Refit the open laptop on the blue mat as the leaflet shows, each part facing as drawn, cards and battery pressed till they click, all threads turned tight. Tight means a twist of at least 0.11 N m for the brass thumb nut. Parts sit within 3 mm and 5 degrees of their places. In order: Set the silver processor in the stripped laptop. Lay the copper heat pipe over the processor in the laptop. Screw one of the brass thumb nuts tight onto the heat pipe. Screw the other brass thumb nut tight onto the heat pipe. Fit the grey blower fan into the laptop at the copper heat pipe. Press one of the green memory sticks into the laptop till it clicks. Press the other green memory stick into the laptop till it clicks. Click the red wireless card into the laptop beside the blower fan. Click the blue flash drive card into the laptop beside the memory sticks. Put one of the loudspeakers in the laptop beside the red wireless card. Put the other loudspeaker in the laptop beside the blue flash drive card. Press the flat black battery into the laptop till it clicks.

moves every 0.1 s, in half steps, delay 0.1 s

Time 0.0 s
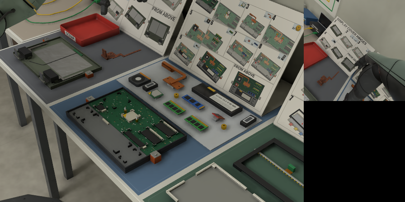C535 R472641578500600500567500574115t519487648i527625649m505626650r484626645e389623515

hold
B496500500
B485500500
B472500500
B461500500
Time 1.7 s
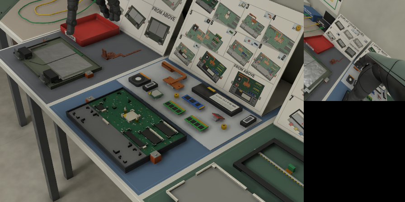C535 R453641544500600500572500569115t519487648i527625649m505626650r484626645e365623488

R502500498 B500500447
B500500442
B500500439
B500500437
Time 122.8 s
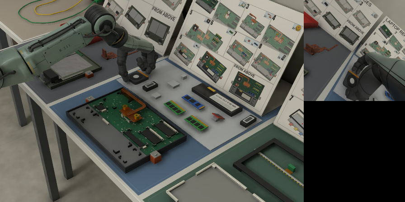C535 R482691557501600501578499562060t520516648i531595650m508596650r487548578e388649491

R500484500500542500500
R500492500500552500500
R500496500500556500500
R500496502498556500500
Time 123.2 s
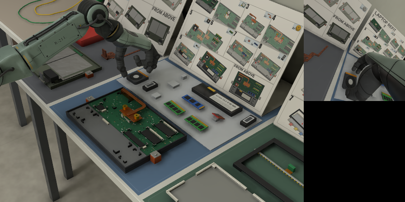C535 R482689557501600501593499535060t520516648i531595650m508596650r487548580e387649492

R500496502498556500500
R500496500498556500500
R500496500500556500500
R500496502500556500500
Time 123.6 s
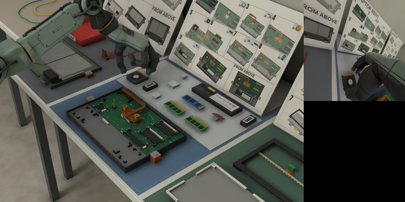C535 R482688557501600500600499493060t520516648i531595650m508596650r487548580e388647498

R500496502498556502500
R500496500498556502500
R500500500500556502500
R500504500500554502500
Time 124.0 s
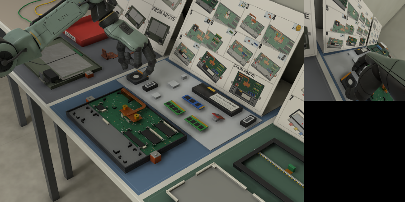C535 R482687557502600500587498451060t520516648i531595650m508596650r487548580e394643507

R500508500498546502500
R500512500498536502500
R500508500500520502500
R500502500500506500500
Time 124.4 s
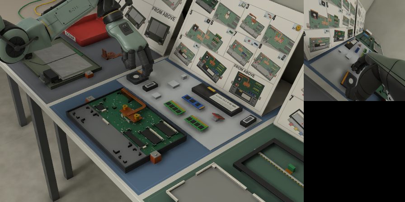C535 R482689557501600499565498424060t520516648i531595650m508596650r487548580e400638515

hold
hold
hold
hold
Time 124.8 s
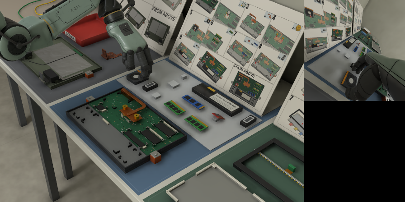C535 R482689557501600499563498422060t520516648i531595650m508596650r487548580e401638516

hold
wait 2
R502506498
R504512499500498502500
R502514500
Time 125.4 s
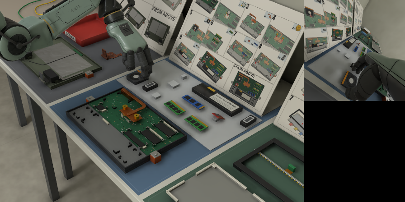C535 R482689557501600499563498422060t520516648i531595650m508596650r487548580e401638515

R502514500
R500512500
R500506500
R500502500
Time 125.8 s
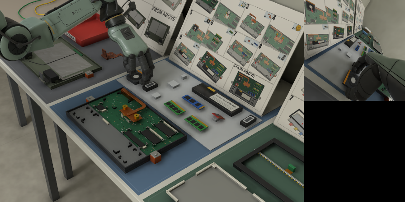C535 R483692557500600499563499423060t520516648i531595650m508596650r487548580e401637516

hold
Rt500502500i500499500m500498500
Rt500505500i500495500m500495500
hold
Rt499504500i500495500m500495500
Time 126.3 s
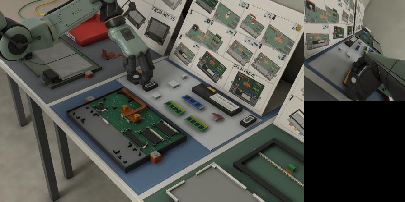C535 R483693557500600499563499423056t520518648i531594650m508593650r487548580e401637515

Rt499499500i500499500m500495500
Rt500501500m500499500
Rt501506500i499498500m500499499r500500498
Rt501511499i499496500m500498499r500500496
Rm500496499
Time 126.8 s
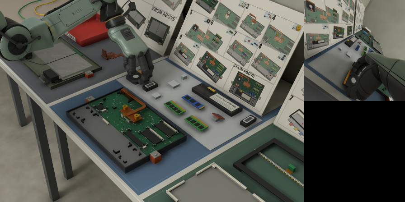C535 R483693557500600499563499423051t520520649i531590650m508590650r487549579e401637515

Rt501510499i500494499m499494499r500500496
Rr500500497
Rt501510499r500500497
Rm500495499r500501497
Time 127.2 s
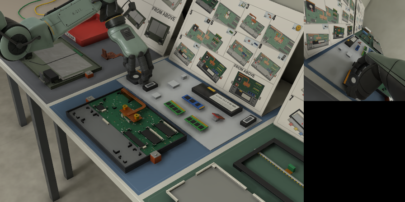C535 R483693557500600499563499423049t520521649i531590650m508590650r487549574e401637515

R498498500
R498480498r500501497
R496460489
R483454460500502500500r500501497
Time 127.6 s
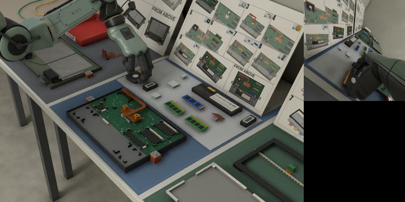C535 R483691557500600499563499423049t520521649i531589650m508589650r487550571e401638515

R472460434
R463476414500502500500
R461492405
R461502407498502502500t500511498r500501499
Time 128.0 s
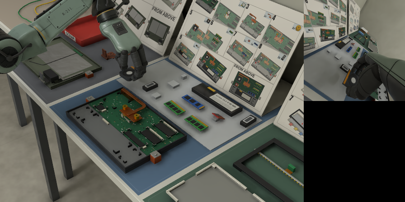C535 R477683544501600500563499422049t520521649i531589650m508589650r487551568e395643506

R463506414498504502500
R470514433
R480520456
R490514478
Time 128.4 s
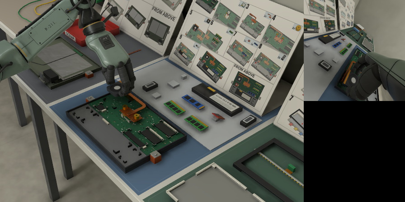C535 R470684526500600499561499421049t520521648i531589650m508590650r487552567e384649493

hold
hold
hold
hold
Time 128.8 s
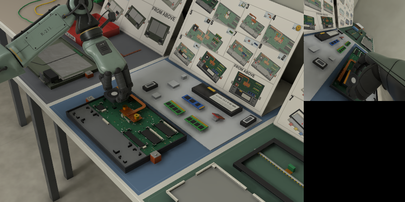C535 R468686523500600499561499421049t520521648i531589650m508590650r487552567e382650491

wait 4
R502502498
R502504498
R502506498
R500510498
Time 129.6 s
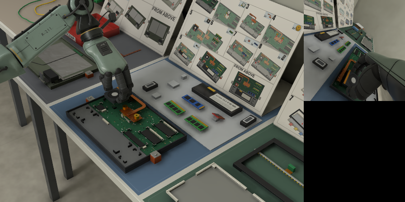C535 R469686523500600499561499421049t520521648i531589650m508590650r487552567e383650491

R500510500
R500510500
R500510500
R500510500
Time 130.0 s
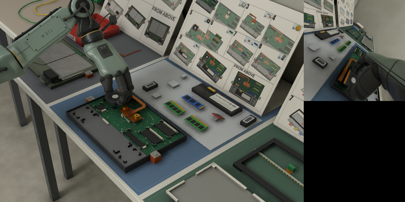C535 R469688523500600499561499421049t520521648i531589650m508590650r487552567e382650491

R500510500
R500512500t501508499i500496499m500497499
Rt500503500i500499500m500499500
Rt500499500i500501500m500501500
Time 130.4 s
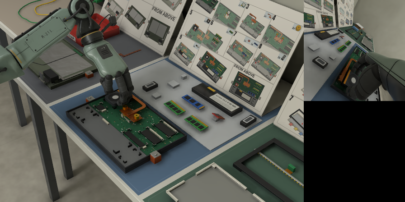C535 R469689523501600498561497421049t520521648i531589650m508589649r487552567e382650491

hold
Ri500501500m500501500
Rt500499500i500501500m500502501
Rt500497500i500503500m500504501
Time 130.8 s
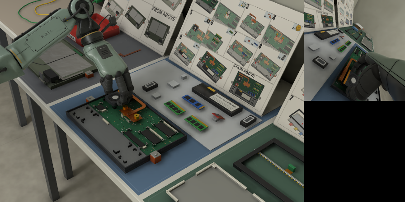C535 R469689523501600497561497421052t520520649i531591650m508590649r487552567e382650491

Rm500505501
Rt500496500m500505501
Rm500506501
Rt500495500
Rm501507501
Rt500494500
Rm501508501
Rt500493500
Rm500509501
Rm500509502
Rt500492501m500510502
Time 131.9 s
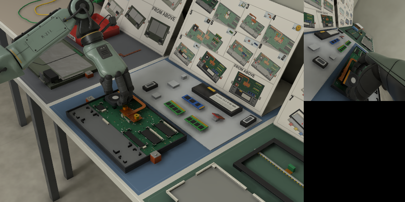C535 R469689523501600497561497421053t520519648i531593650m508591649r487552567e382650491

hold
Rt500491501m500511502
R500508498
R500496498t500490500
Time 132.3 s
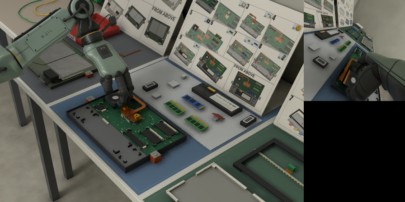C535 R469689523501600498561497421053t520520648i531593650m508591650r487552567e382650491

R500482498504502501500t500489500m500511501
R500476498502506500500t500497500
R500476500500506500500t500505500m500501500r500500501
R500484502500504500500t500507500m500494499r500498506
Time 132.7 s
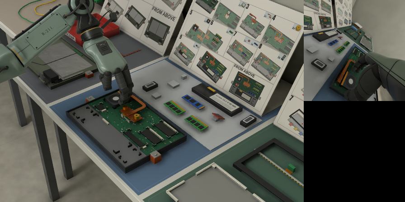C535 R469685523501600498559498419067t520511649i531593650m508602651r487552567e383650492

R500494502m500493499r500497508
Rr500497508
Rr500499506
Rt500501500m500499500r500500504
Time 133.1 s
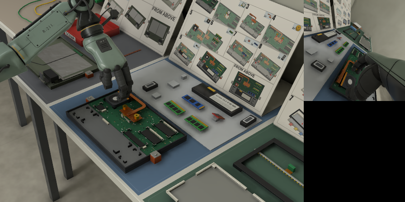C535 R469684523501600498558498418058t520517649i531593650m508595650r487548576e384649493

Rr500500503
hold
Rr500500501
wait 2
R500510500500496500500
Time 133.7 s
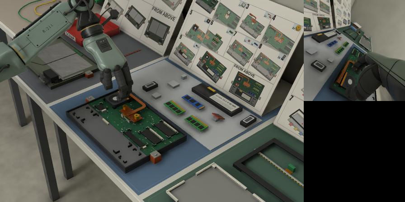C535 R469684523501600498558498418057t520518649i531593650m508595650r487548580e384649493

R502524500502492498500
R502526500
R500518500500498500500
R500512500
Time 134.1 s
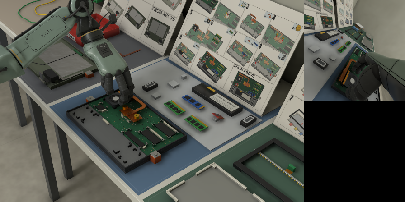C535 R469688523501600499561499421057t520518649i531593650m508595650r487548580e382650491

R500508500
hold
R500508500
Rt500501500i500499500m500499500
Rt500504500i500496500m500496500
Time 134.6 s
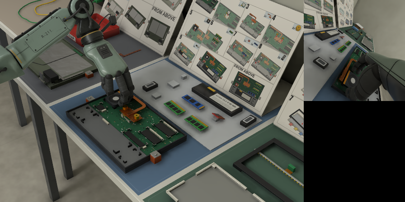C535 R469689523502600498561498421057t520518649i531593650m508594650r487548580e382650491

Rt500505500i500495500m500495500
Ri500495500
Rt500504500i500496500m500495500
Rt500504500i500496500m500495500
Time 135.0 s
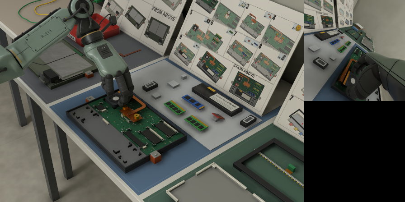C535 R469688523502600498561497421049t520522649i531588650m508593650r487548580e382650491

Rt500504500i500496500
Rt500499500i500496500m500495500
Ri500495500m501500500
hold
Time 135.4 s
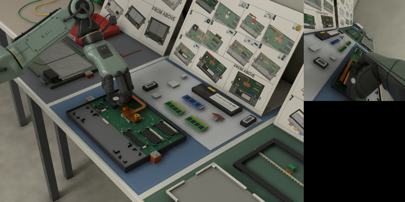C535 R469689523502600499561498421045t519523649i531585650m508588650r487548580e382650491

Ri500495500m500501500
R498506502i500494500
hold
Ri499492499
Ri499492499
Ri499492499
Ri499492499
Ri499491499
hold
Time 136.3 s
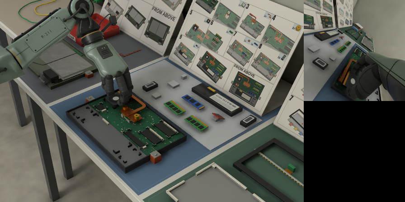C535 R470688523502600499560498420045t519522649i531583651m508589650r487548580e382650491

Ri500492499
Rt500505500i500495499m500498500
Rt500509499i499493498m500496499r500501497
Rt501511498i499492497m500495498r500500496
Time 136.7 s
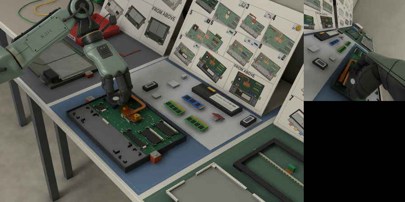C535 R470688523502600499560497420041t520524649i531580651m508588650r487548580e382650491

Rm500497499
Ri499491498r500500497
Rr500500497
Rr500500497
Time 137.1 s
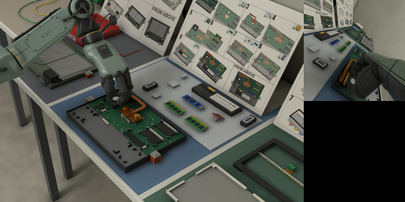C535 R469688523502600499560498420035t520529648i531581651m508585649r487549575e382650491

Rr500500497
Rt500502500i499495499m500501500r500500499
Rt500495501i499504500m500505501r500500504
Rt500490501i500511499m500508501r500500507
Rt500488501i500513499m500507500r500500507
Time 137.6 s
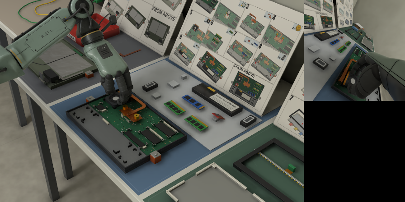C535 R469688523502600499560498420035t520530648i531582651m508587649r487548573e382650491

Rt500486501i500513499m500504500
Rt500492500i500506500r500500501
Rt500496500i500501500m500503501
Rt500496501i500498501
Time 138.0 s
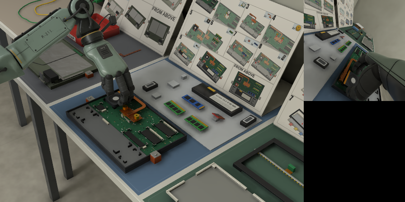C535 R469689523502600499561498421055t520520648i531596649m508592649r487548580e382650491

R498498500t500495501i500498500m500504501
R498492500i500499500
R500486498t500497500
R500482498t500501500m500499500
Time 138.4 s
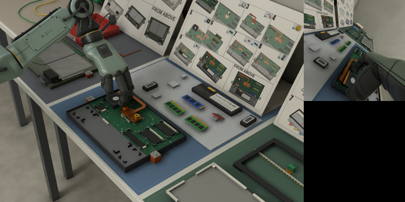C535 R469688523501600499561498421059t520516649i531594650m508595650r487548580e382650491

R500480500t500502500
R500482500t500502500
R500488500
hold
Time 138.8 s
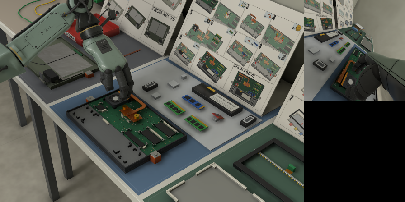C535 R469684523501600499561499421058t520517649i531594650m508594650r487548580e383650492

hold
hold
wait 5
R500516500
R500528502
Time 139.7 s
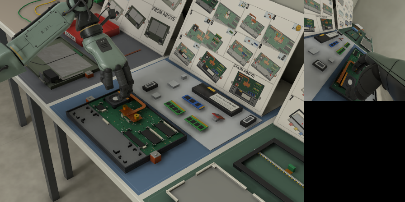C535 R469683523501600499561499421058t520517649i531594650m508594650r487548580e383649492

R500526502500498500500
R500518500
R500512500500500500500
R500508500
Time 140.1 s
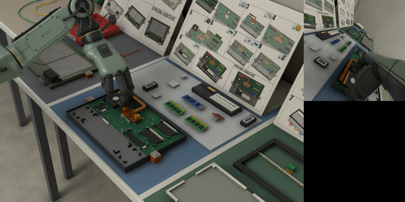C535 R469688523501600499561498421058t520517649i531594650m508594650r487548580e382650491

hold
hold
Rt500504500i500497500m500496500
Rt500505500i500495500m500495500
Ri500495500m500495500
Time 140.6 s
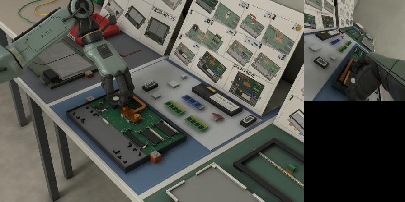C535 R469689523501600499561498421056t519518649i531593650m508593650r487548580e382650491

Rt500505500i500495500m500495500
Rt500506500i500495500m500499500
Ri500501500
Rm500501500
Rt500508500i500501500
Rt500508499
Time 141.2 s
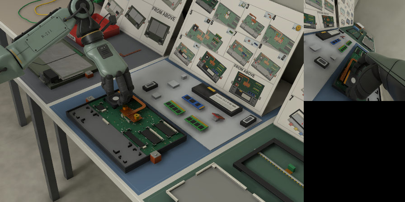C535 R469689524501600500561499421052t519519649i531590650m508590650r487548580e382650491

hold
Rt500509499
Rt500507500
hold
hold
Rt500509499
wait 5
Rt501505499i500499500
Rt501509498i500497499m500497499r500500499
Rt501511498i500496499m500496499r500500497
Rr500500496
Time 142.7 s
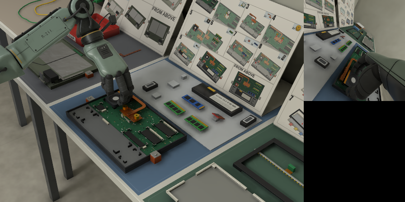C535 R469689524501600500561499421052t519519649i531590650m508590650r487548579e382650491

hold
Rr500500497
Rr500501497
hold
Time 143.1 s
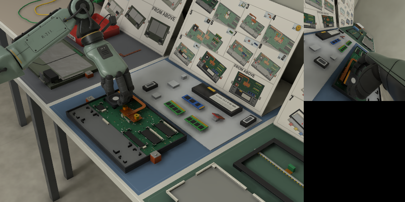C535 R469689523501600499561498421044t520525648i531588649m508589649r487548575e382650491

hold
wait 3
R498496500
R498488498
R498482498t500504500i499498500m500498500r500501499
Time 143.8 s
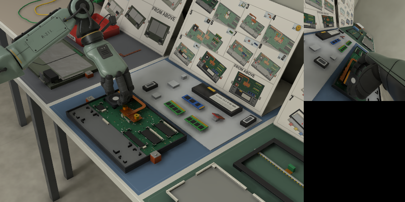C535 R469688523501600499561498421042t520527648i531587649m508588649r487549573e382650491

R498480500t500504500i500498500m500497500r500501498
R498488500t500504499i500497500r500501498
Rt499498501i500500501r500498508
Rt499500501i500497501m500496501
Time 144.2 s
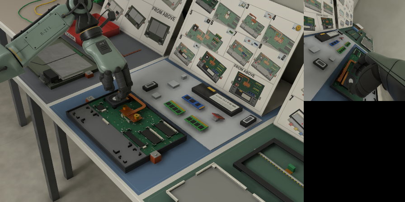C535 R469685523501600499561499421032t520533647i531584649m508585649r487550571e382650491

R500500500i500496500
Rt500503500i500495500m500495500
Rt500504500i500495500m500494500
Ri500496500m500494500
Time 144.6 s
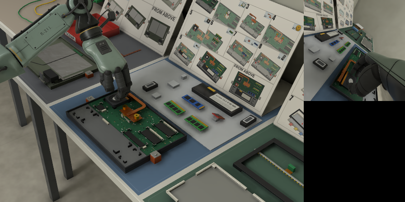C535 R469685523501600499561499421029t519533648i531581650m508581650r487548580e382650491

Rt500503500i500495500m500495500
Rt500503500i500495500m500494500
Rt500503500i500495500m500495500
Rt500504500i500495500m500494500
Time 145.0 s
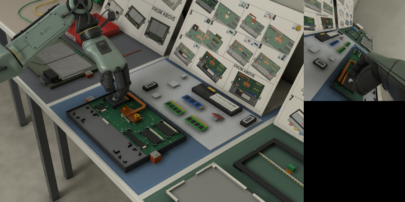C535 R469685523501600499561499421018t520537648i531575650m508573650r487548580e382650491

Rt500504500i500495500m500494500
Rt500504500i500495500m500494500
Rt500504500i500494500m500494500
Rt500504500i500494500
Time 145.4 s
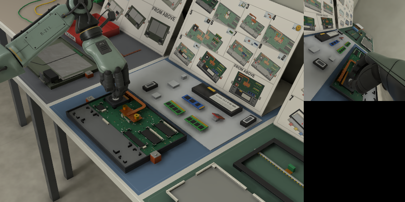C535 R469685523501600499561499421006t520541649i531568650m508566650r487548580e382650491

Rt500502500i500497500m500501500
Rt500497500i500506499m500509499
Rt500493500i500514501m500512500
R500498500t500490500i500514500m500513500
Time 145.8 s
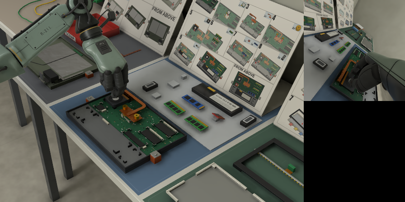C535 R469685523501600499561499421002t520544649i531565650m508565650r487548580e382650491

Rt500489500i500512500m500512500
R500498500t500489500i500510499m500511500
R500498502t500489500i500510500m500511500
R502498502t500489500i500510500m500511500
